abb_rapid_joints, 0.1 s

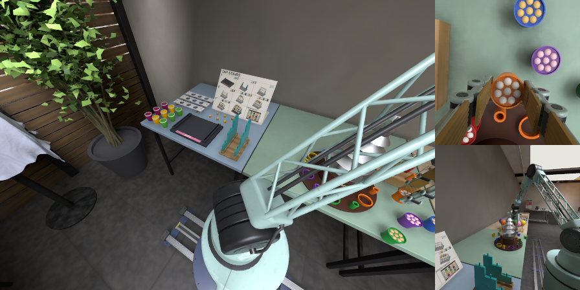R joints 138 35 107 0 37 -131, -518 -492 860, -1 0 -100, 12 99 0, 50. Torso joints 14. Base. Camera 21 142 1443, 35 -59 -73, -86 -51 0
MoveAbsJ [138.0,35.5,107.2,-0.1,36.9,-130.9], vmax, fine, tool0;
g_MoveTo 49.9;
Set_torso [13.9];
Set_base [0.0,0.0,0.0];

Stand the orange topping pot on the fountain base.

MoveAbsJ [137.8,31.7,112.5,0.0,35.9,-121.8], vmax, fine, tool0;
g_MoveTo 47.4;
